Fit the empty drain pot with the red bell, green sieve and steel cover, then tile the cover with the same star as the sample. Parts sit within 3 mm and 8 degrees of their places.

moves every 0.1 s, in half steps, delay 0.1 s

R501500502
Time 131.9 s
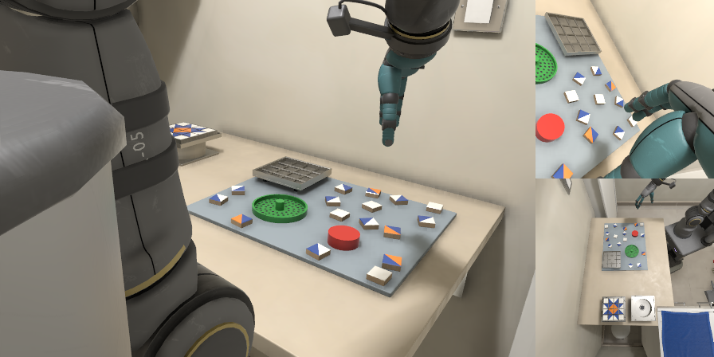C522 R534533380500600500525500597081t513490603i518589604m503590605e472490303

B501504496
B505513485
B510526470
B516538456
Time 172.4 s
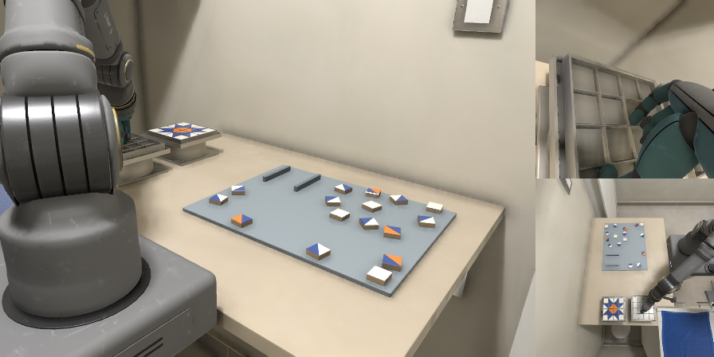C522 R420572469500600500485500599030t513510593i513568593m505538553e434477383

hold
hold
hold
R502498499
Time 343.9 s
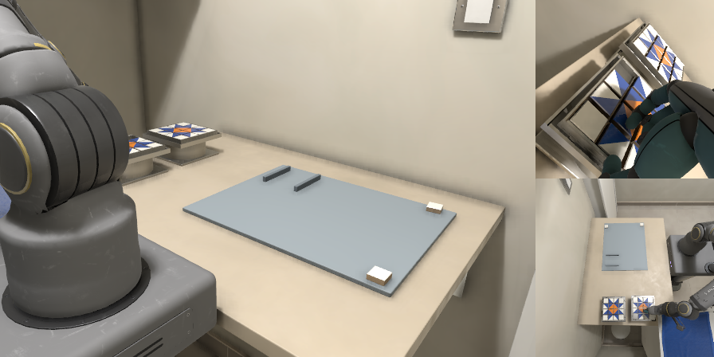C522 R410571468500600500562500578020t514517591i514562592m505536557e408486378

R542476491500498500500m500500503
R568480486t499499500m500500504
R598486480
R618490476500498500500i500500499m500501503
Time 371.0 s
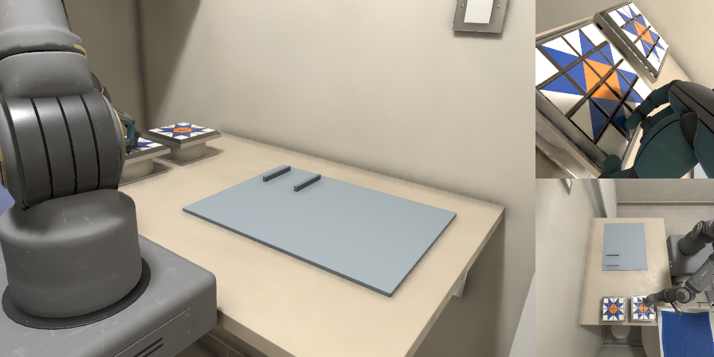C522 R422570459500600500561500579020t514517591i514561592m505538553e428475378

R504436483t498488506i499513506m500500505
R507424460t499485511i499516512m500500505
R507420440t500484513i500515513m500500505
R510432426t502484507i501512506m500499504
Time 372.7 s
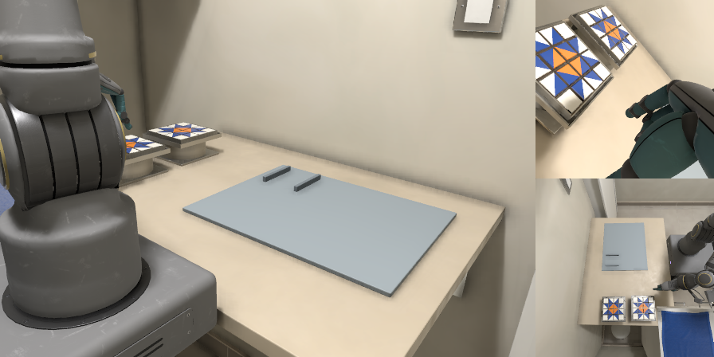C522 R424552441500600500561500579059t513490603i513585605m505536562e442467358

hold
hold
hold
hold
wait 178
done
